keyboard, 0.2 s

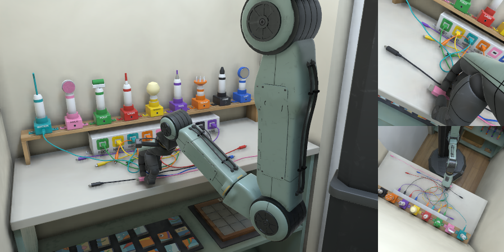R -146 530 929, -17 98 -7, -41 0 91, 1, tips 23 42 127, 24 71 130, 8 52 83, -13 48 74. Base. Camera 533, -1 35 94, 100 2 0

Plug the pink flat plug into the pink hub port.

> r14 s1 x1 thumb -1 -7 5 index -1 5 5 middle 0 0 -3 ring 0 1 -3
